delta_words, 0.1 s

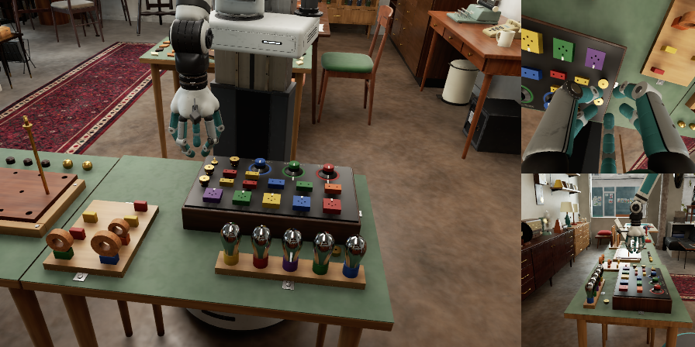R -135 453 846, 0 100 0, -70 0 71, 37, tips 0 -27 146, 25 -9 146, 17 21 146, -14 22 146, -25 -7 146. Base. Camera 633, 2 53 85, 100 -3 0

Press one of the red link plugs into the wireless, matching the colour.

R left 19 up 18 near 6 tipaway 0 open 1t500500501i501500500m499501501r499500500l500499500 B500500500
